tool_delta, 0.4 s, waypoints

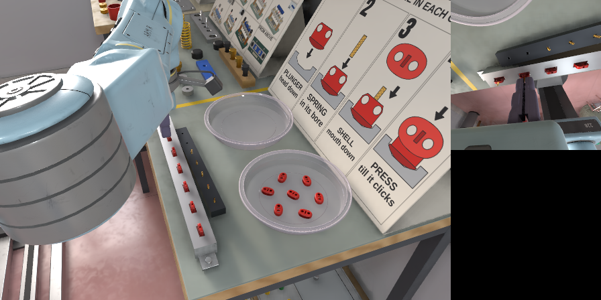R -116 396 511, -1 100 -1, 31 0 -95, 1. Base. Camera 445, -1 66 75, 100 2 0

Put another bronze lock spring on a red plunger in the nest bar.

R500500502500500500508 B500500500
